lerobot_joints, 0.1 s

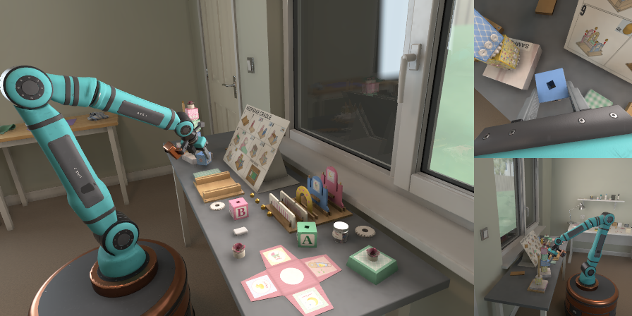R joints -12 -19 138 25 32 138, 511 145 64, 45 32 -83, 58 -81 0, 50. Base. Camera 1 -1142 553, 45 82 -35, 86 -50 -7
{"j1.pos": -11.8, "j2.pos": -18.6, "j3.pos": 137.7, "j4.pos": 25.1, "j5.pos": 31.7, "j6.pos": 138.0, "grip.pos": 46, "forward.pos": 0.0, "left.pos": 0.0, "turn_left.pos": 0.0}

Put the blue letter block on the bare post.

{"j1.pos": -12.2, "j2.pos": -21.1, "j3.pos": 133.6, "j4.pos": 26.9, "j5.pos": 41.1, "j6.pos": 131.1, "grip.pos": 37, "forward.pos": 0.1, "left.pos": 0.1, "turn_left.pos": 0.0}
